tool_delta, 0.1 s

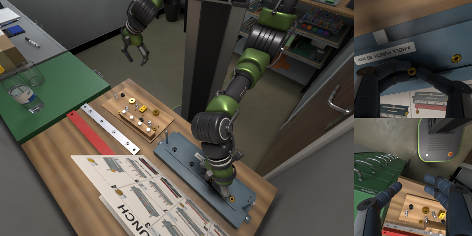R -179 501 681, 0 100 0, 96 0 -28, 42, tips 0 -30 146, 12 29 147, -12 29 146. L 121 566 153, 0 100 0, 47 0 -88, 8, tips 0 14 129, 12 -12 131, -12 -11 130. Base. Camera 604, 1 82 58, 100 -2 0

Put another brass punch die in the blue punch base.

R500500500500500500499t500500500i500500500m500500500 L500500500500500500504t500503500i500497500m500497500 B500500500
